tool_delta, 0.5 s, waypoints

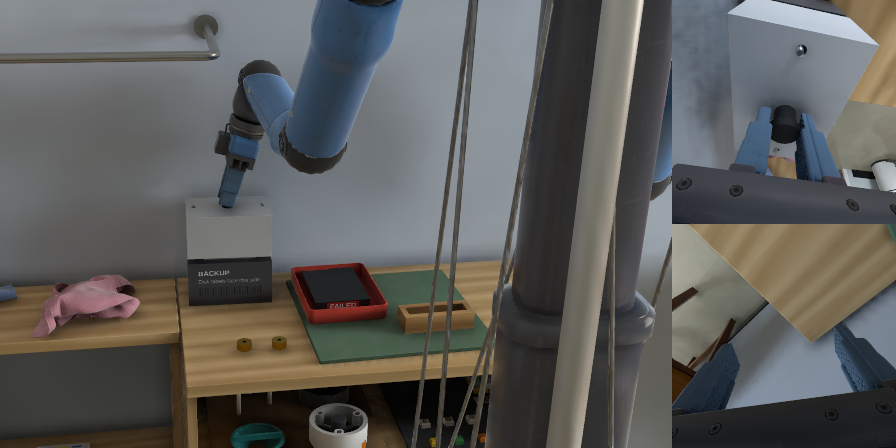R 461 609 1729, 0 99 10, -93 -4 37, 94. L -184 617 1676, -28 96 -5, 16 0 -99, 27. Base. Camera 813, 1 37 93, 100 -3 0

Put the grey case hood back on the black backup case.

R500499500 L505500511500500499483 B499500500
